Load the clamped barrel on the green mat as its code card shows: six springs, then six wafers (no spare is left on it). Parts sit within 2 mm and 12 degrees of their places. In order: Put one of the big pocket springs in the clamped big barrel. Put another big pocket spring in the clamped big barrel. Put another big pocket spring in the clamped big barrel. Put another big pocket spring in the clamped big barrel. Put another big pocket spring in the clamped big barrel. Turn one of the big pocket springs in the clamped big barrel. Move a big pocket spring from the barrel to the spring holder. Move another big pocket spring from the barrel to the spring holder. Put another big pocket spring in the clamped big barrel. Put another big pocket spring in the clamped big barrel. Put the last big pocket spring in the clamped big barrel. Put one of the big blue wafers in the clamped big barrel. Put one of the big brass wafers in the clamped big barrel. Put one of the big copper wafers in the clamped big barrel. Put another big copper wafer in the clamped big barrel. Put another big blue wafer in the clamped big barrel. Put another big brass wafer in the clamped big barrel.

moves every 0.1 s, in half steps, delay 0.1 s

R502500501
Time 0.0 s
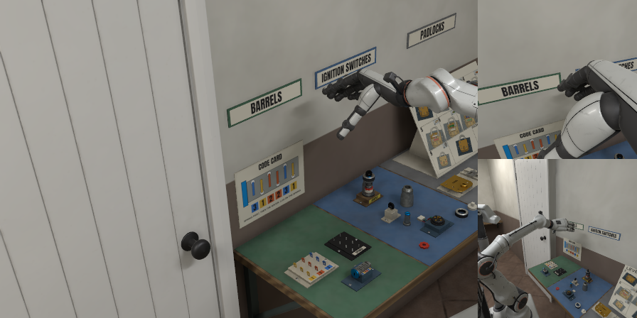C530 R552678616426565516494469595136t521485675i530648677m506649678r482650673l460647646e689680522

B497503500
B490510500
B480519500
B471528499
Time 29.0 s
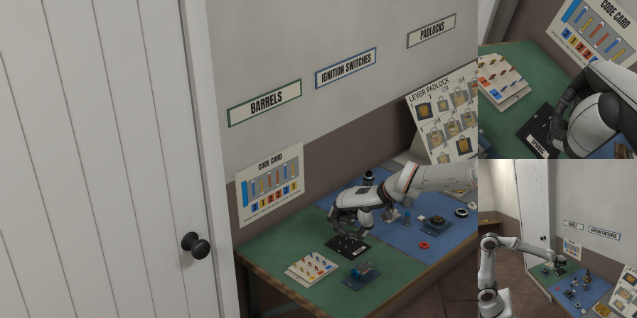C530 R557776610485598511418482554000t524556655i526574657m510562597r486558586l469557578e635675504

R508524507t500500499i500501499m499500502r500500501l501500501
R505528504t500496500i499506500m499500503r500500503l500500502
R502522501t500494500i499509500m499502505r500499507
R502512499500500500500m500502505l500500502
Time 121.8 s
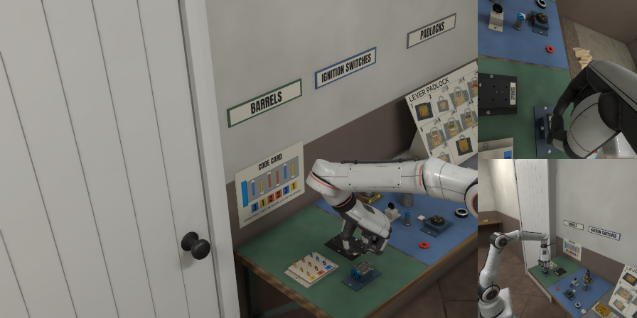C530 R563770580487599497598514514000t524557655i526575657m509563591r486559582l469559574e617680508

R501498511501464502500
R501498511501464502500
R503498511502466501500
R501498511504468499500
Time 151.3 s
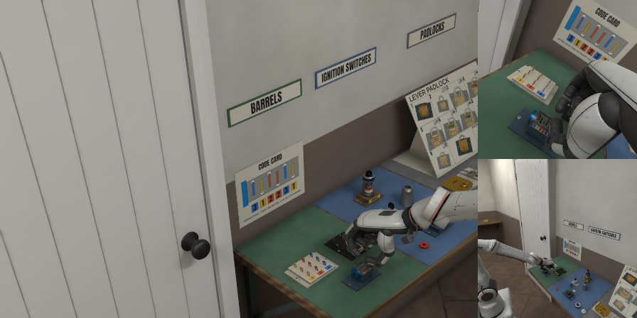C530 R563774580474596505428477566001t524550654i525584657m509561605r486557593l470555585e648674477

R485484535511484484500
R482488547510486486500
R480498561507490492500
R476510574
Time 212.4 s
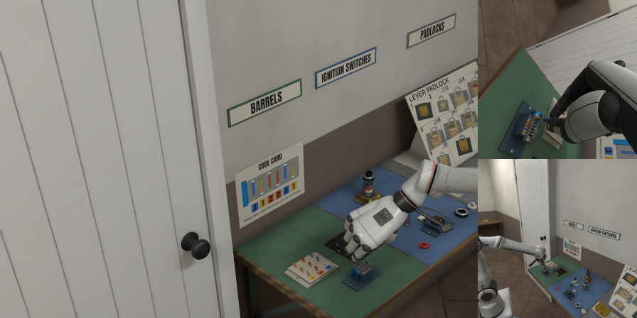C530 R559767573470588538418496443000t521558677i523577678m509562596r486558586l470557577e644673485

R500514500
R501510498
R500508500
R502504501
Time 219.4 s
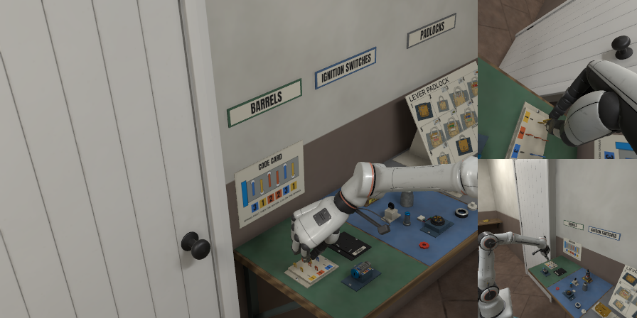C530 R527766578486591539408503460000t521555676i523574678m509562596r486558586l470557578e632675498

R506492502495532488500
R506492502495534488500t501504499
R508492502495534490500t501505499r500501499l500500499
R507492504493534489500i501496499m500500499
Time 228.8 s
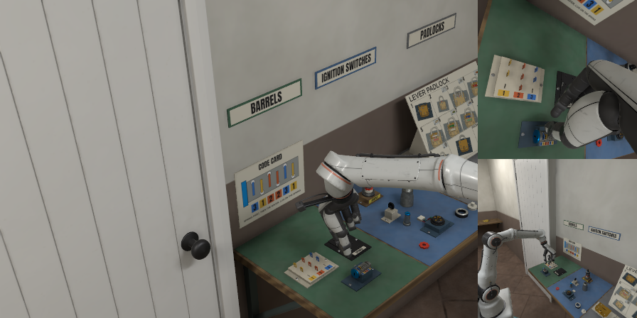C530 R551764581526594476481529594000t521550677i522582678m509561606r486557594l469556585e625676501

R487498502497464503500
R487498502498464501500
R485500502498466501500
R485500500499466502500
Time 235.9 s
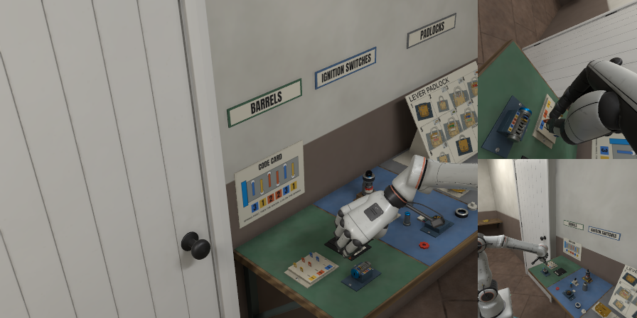C530 R558763576469587538418496443000t521557677i523576678m509562597r486558586l470557578e644673486

R531510493m500501498r500501498l500501498
R516508496i501495498
Ri501496499
Rt501504499i500497499l501500500
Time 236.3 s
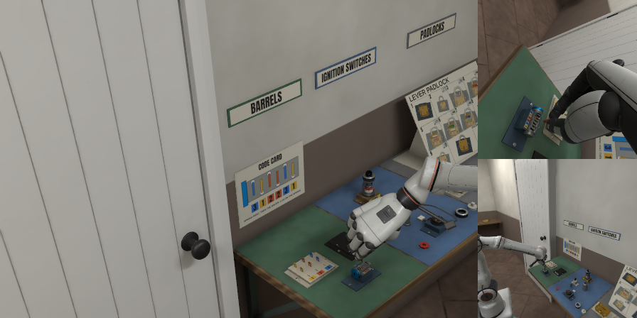C530 R562765575470588537418496443000t521557677i524576678m509563595r486559584l469558576e644673484

Rm500500501r500500501l501499501
hold
hold
R500512500
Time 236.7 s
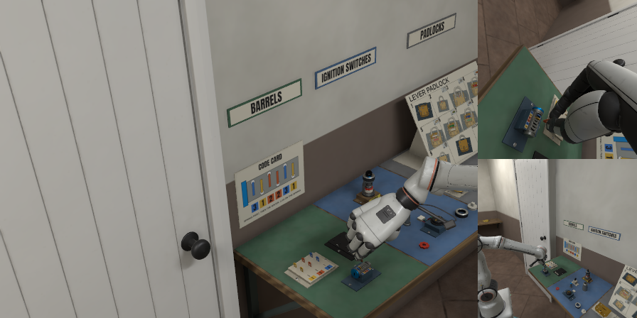C530 R562765575471588537418497443000t521557677i523576678m509563596r486559585l469557577e644673484

R498524499
R499524498
R501516498
R502510499
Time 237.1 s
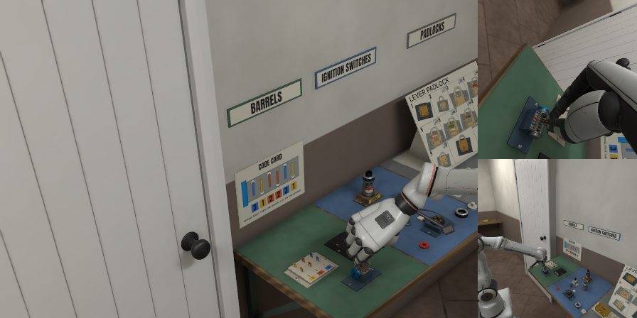C530 R561769574471588537418497443000t521557677i523576678m509563596r486559585l469557577e644673486

R502508501
hold
Rt500503499i500497499
Rt500501500i500499500
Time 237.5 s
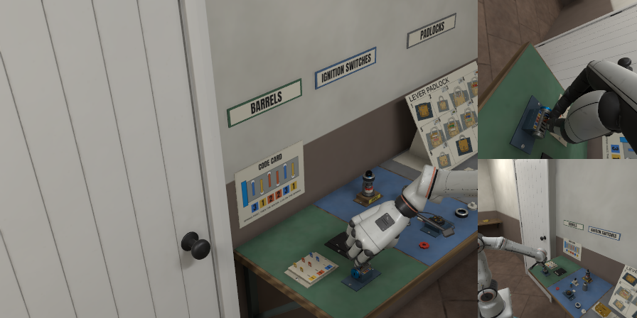C530 R562771575471588537418497443000t521557677i523576678m509563596r486559585l469557577e643673486

Rt500499500i500501500
Rt500499500i500501500
Rt501498500i500502500
Rt501497500i500503500
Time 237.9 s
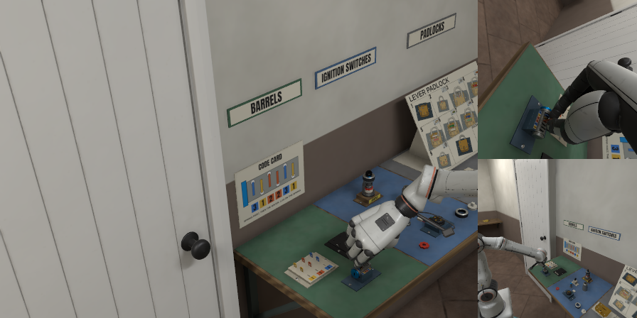C530 R562771575471588537418497443000t520555677i523577678m509563596r486559585l469557577e643673486

Rt500494500i499507500m500500501r500500501l500500501
Rt500493500i499510500m500500503r500500503l500500502
Rr500501504
Ri499505500m499500503r500500504l500500502
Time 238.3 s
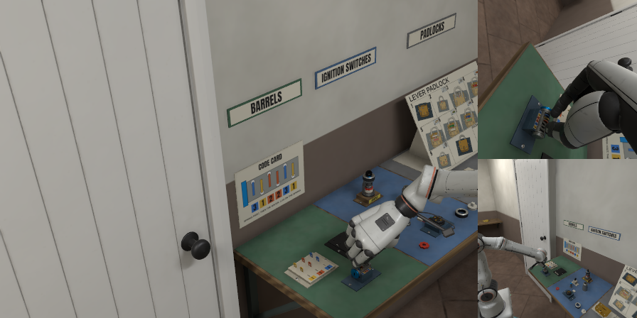C530 R562771575471588537418497443002t521549677i523583677m509563598r486559587l469557579e643673486

Ri499504501m499500503l500500502
Ri499504501m500500503r500500503l501500502
Rm500500503r500499502l501500502
Ri499505501m500500503r500499502l501500502
Rl500500502
R500498500m500499502r500499502l500499502
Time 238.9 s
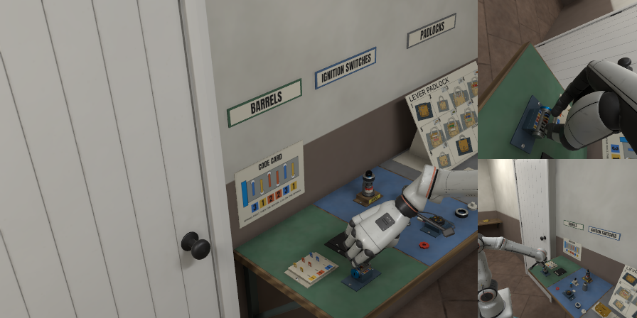C530 R562771575471588537418497443004t521548677i522584677m509563603r486558592l470557582e643673486

R495488503i499505502
R488478507t500503500i499501501l501499501
R468478516t500503499i500498499
R445486523t500507498i501492498m500500497r500500497l501500498
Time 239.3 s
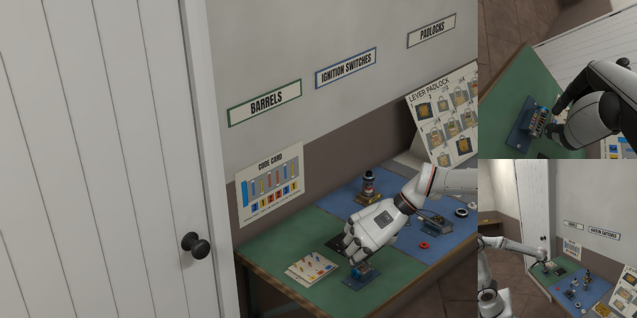C530 R560768575471588537418497443006t521548677i522589679m509562605r486557594l469556584e643673487

R429498527t500501499i500497499m499500500r499500500l501500500
R420504528t501503499i501495499m500500498r500500498l500500499
R418504530t500502500m500500496r500500496l500501497
R422504531l501500496
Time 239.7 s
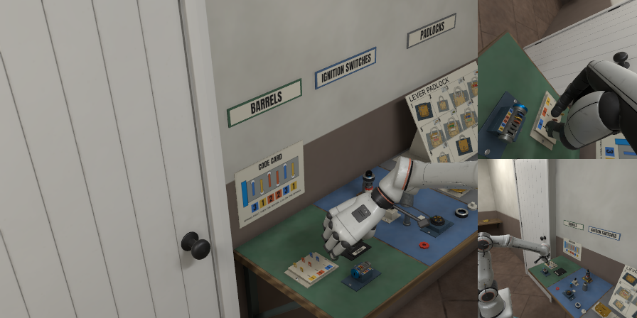C530 R546768581471589537418497443000t521552675i523583677m509562604r486557593l470555584e637674497

R432508525m500500495r500500496l501501496
R446512519t500501500m500500496r500501496l500501497
R465516512m500500496l500501497
R486522506t500497501i499504501m500500508r500500506l500499506
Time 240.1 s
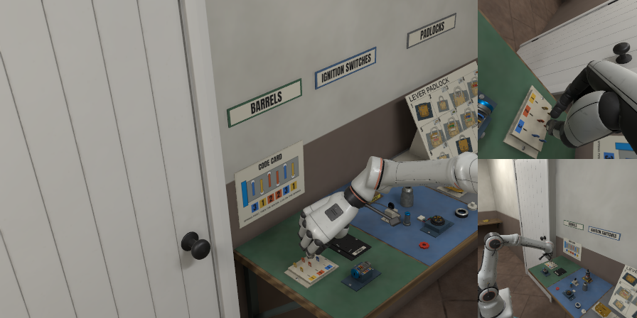C530 R531770587472589536418497443000t521555676i523580677m509562598r486557587l470557578e629677507

R498522501t500501500i499500500m500499506r500500506l501499505
R502518501i500499500m500500501r499501501l500500501
R502510499m500500495r500500496l501501496
Rt500496501i500502501m500500503r500500502l500500502
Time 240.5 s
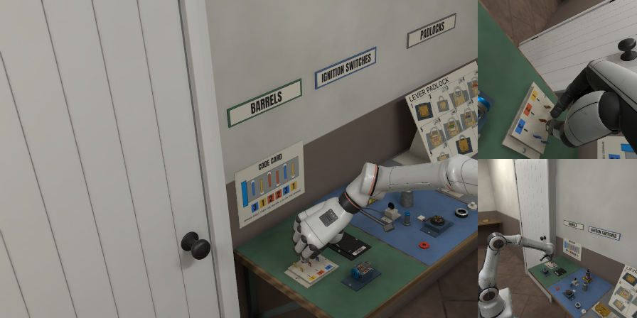C530 R528775588471588537418497443000t522555676i523580677m509562602r486558591l470556582e627678509

Rm500500503r500499504l501498504
Rm500500503r500500503
Rm500500502r500500502l500500502
R502504499
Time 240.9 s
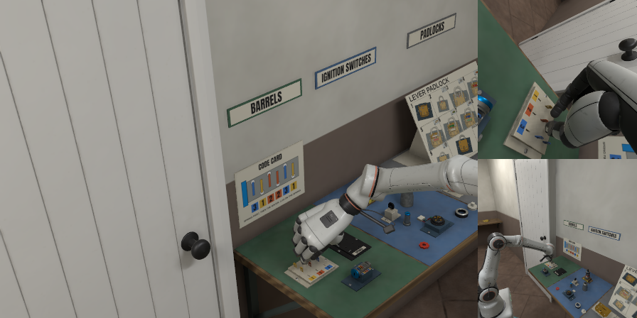C530 R528775588471588537418497443000t521551677i523582678m509562603r486557593l470555584e627678509

R502512499
R502514501
R502512501
R502506499
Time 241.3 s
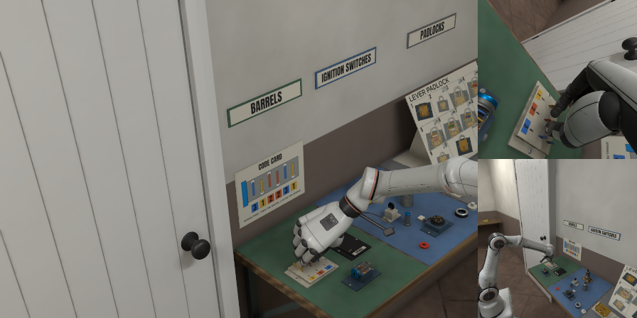C530 R528778588471588537418497443000t521551677i523582678m509562605r486557594l470555585e627678510

hold
R501500498
Rt501503500i500498500
Rt500506500i500496500
hold
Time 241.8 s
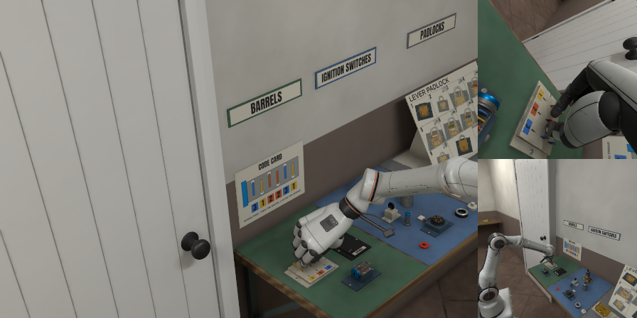C530 R528778588471588537418497443000t521551677i523582678m509562605r486557594l470556585e626678510

Rt500506500i500496500
Rt501502500i501496501
Rt501500499i501496500
Rt501504499i500498499
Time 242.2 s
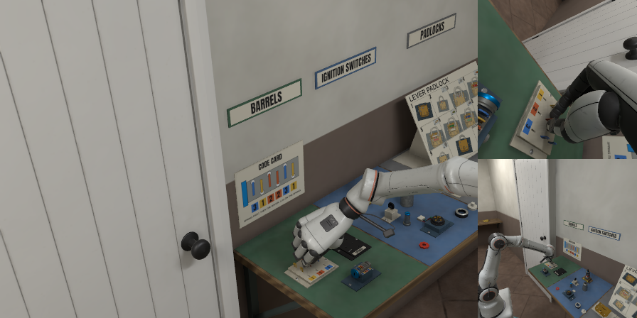C530 R528778588471588537418497443000t520556677i523577679m509562605r486557594l470556585e626678510

Rt501508498i500497498m500500497r500500496l501500497
Rm500499495
Ri501496499r500500496l501501496
R502492499m500500495r500500496l501501496
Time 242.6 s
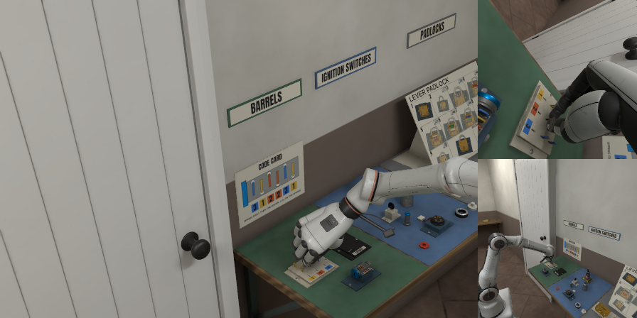C530 R528779588471588537418497443000t521557677i523576678m509561602r486557591l470556583e626678510

R502486499m500500496r500500496
R500480500m500500496r500501496l500500497
R500474500t500504499i500496498m500501497l500501498
R502460499500502500500m500501499
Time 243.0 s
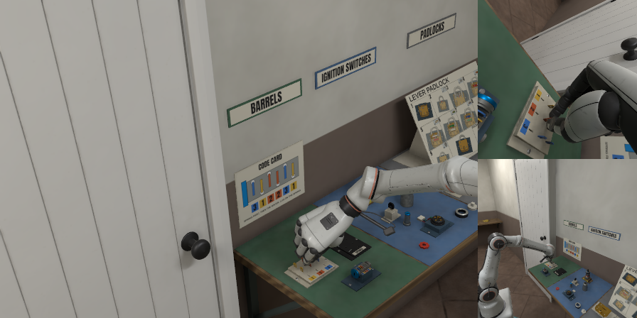C530 R528776588471588537418497443000t521558677i524577679m509561597r486557586l470557578e627678510

R502450499500504500500r499501500
R502456499499512496500t501504499
R503472497498520491500
R504486495497526489500
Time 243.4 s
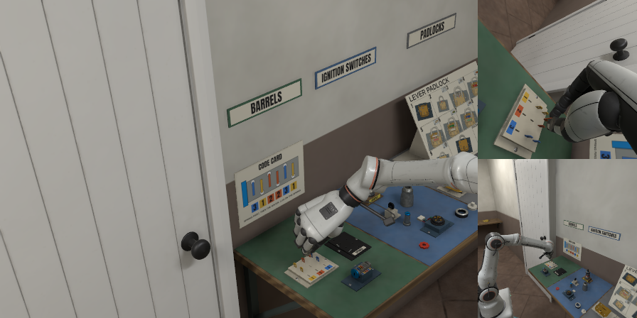C530 R529767588475589538414498448000t521558677i523577678m509562596r486558585l470558577e629676505

R506490495496530486500
R505490497496532486500
R507490498496532486500
R507492498495532488500
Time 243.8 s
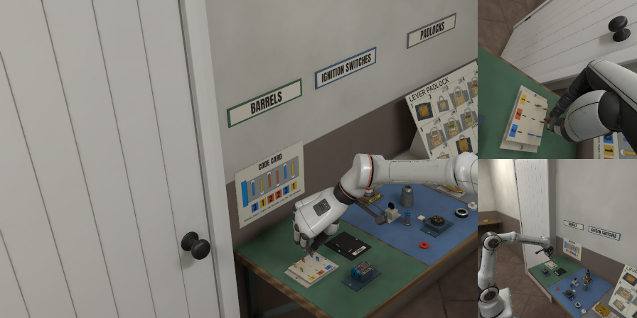C530 R530766587491592539406505466000t521558677i523577678m509562596r486559585l470558577e630676502

R506492500495534490500
R508492500493534489500t501505499
R508492500493534489500t501505498i501495499r500501499
R508492500495534490500m500500499
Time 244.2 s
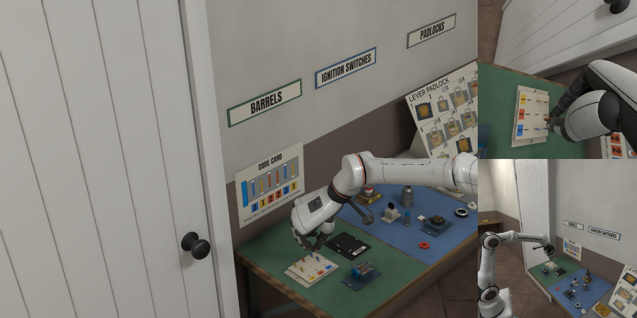C530 R532765587509594533401513490000t521558677i523577678m509562596r486559585l470558577e629676501

R508494500493534489500l500500499
R510494503492534491500m500501499r500500499
R511496503492534493500
R512494502493534494500
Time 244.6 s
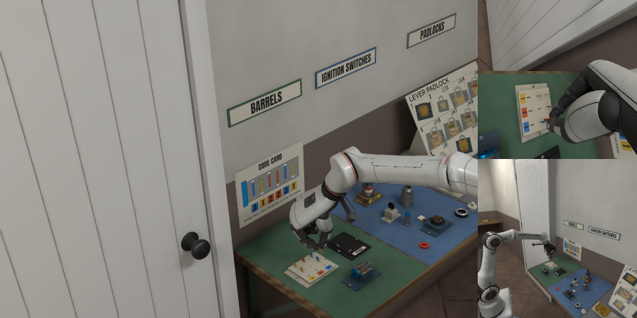C530 R535764587523594523403520515000t521558676i523577678m509562595r486559584l469558576e626676502

R514494502493536494500
R516494501493536496500
R516494501493536496500
R516494501495534496500
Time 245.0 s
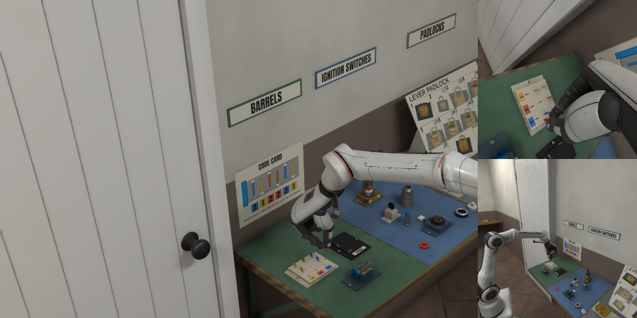C530 R538763587531594510412525540000t521558676i523577678m509563595r486559584l469558576e625677503

R516496501495534496500
R518496501496534499500
R518496501496536499500
R521496500496536499500
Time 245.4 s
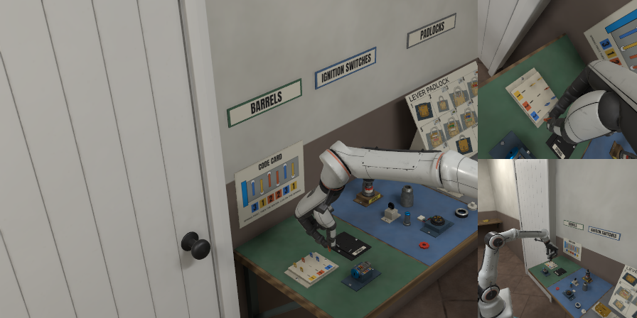C530 R541762587533594496426529560000t521558676i523577678m509563595r486559584l469558576e624677504

R519496499499536498500
R520496498501534498500
R520496496501534498500
R522496496501536498500
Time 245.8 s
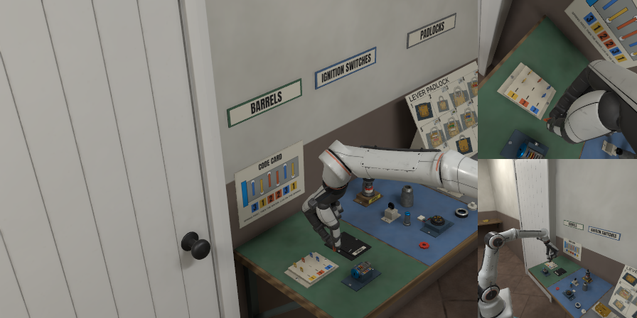C530 R545762586531594485445530578000t521558676i523577678m509563595r486559584l469558576e624677504

R522498496502536499500
R521498494505536497500
R521496494505534497500
R521498494505534497500
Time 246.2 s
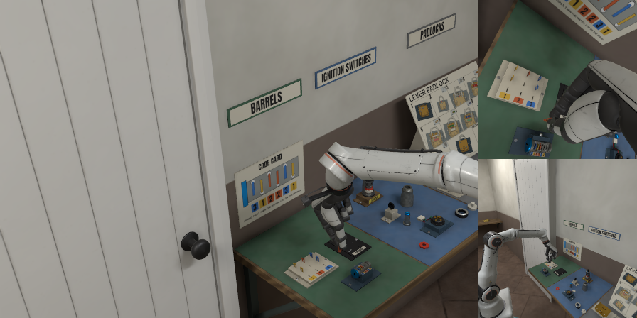C530 R550761584526594478473529592000t521558676i523577678m509563595r486559584l469558576e625676502

R521500494506534495500
R519500493506534493500
R517498493507534492500
R516498490507534492500
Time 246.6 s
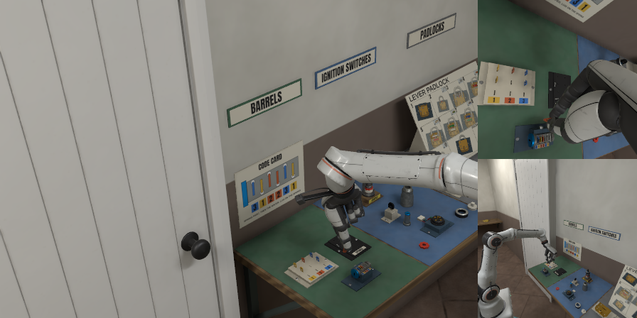C530 R553762583522595476496525597000t521558676i523577678m509563595r486559584l469558576e625676502

R516500490507534492500
R515502492505534489500
R515502492504534487500
R513500491504532487500
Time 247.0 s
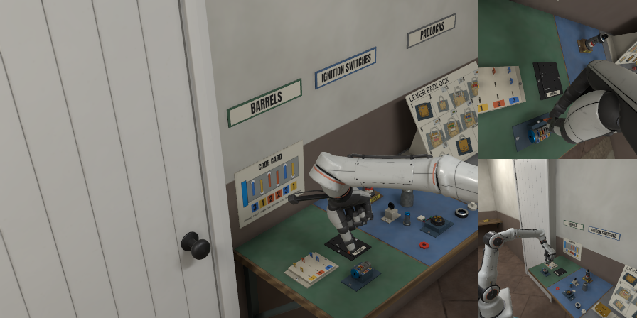C530 R556762581521595475523520595000t521558676i523577678m509563595r486559584l469558576e622677503

R513500491506532487500
R512502493505532485500
R512504493503532484500
R512504493501532484500
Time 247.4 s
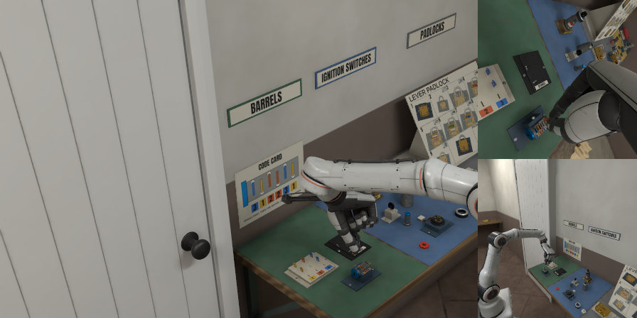C530 R559762580523594474548512587000t521558676i523577678m509563595r486559584l469558576e616680506

R512502493501534484500
R512502495501532484500
R511504497499532483500
R509506497498528485500
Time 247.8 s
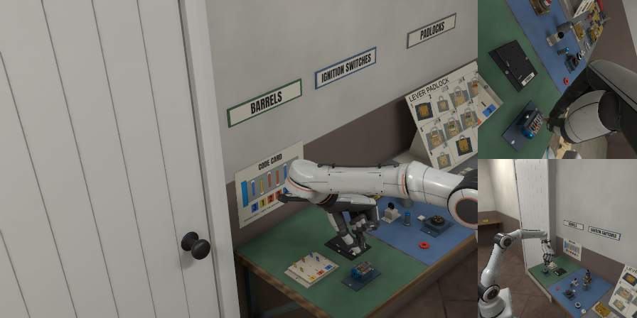C530 R561762578526592470569504572000t521558676i523577678m509563595r486559584l469558576e608684511

R507508498497524489500
R507510498497516491500
R507514498498510493500
R505510497t500504499
